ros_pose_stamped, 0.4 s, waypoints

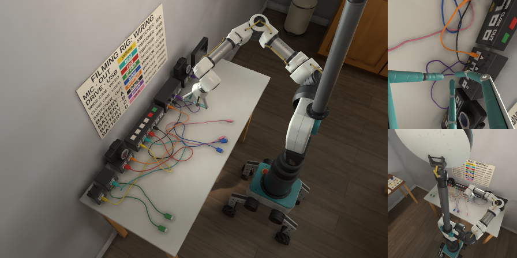R 629 -11 83, 45 -10 -89, 86 -21 46, 24, tips 0 -29 167, 12 7 199, -12 7 200. Base. Camera 146 858 1367, 25 -47 -85, -88 -47 0
pose: {position: {x: 0.6289, y: -0.0108, z: 0.0831}, orientation: {x: 0.765, y: 0.599, z: 0.150, w: 0.185}}
gripper: {position: 0.0241}
thumb: {thumb_x: 0.0000, thumb_y: -0.0287, thumb_z: 0.1673}
index: {index_x: 0.0115, index_y: 0.0067, index_z: 0.1991}
middle: {middle_x: -0.0116, middle_y: 0.0066, middle_z: 0.1995}
base: {forward: 0.0000, left: 0.0000, turn_left: 0.000}

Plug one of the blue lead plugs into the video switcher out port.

pose: {position: {x: 0.5315, y: 0.0376, z: 0.0811}, orientation: {x: 0.928, y: 0.302, z: 0.069, w: 0.209}}
gripper: {position: 0.0240}
thumb: {thumb_x: 0.0000, thumb_y: -0.0289, thumb_z: 0.1675}
index: {index_x: 0.0114, index_y: 0.0067, index_z: 0.1990}
middle: {middle_x: -0.0131, middle_y: 0.0064, middle_z: 0.1998}
base: {forward: 0.0000, left: -0.0001, turn_left: 0.000}
